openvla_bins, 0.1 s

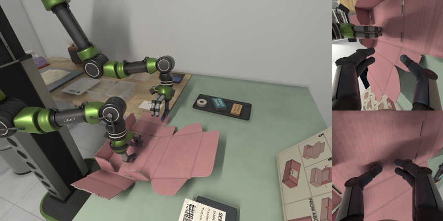R -125 165 731, 30 47 83, 30 -87 39, 26, tips 0 -20 144, 12 23 146, -12 23 147. L -31 24 797, -26 93 -25, 41 34 85, 55, tips 0 37 145, 12 -36 146, -12 -36 146. Base. Camera 588, -4 -80 -59

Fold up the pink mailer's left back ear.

128 128 128 128 128 128 76 128 127 128 128 128 128 128 128 128 140 132 135 128 128 128 112 128 128 128 128 128 128 128 128 128 128 128 128
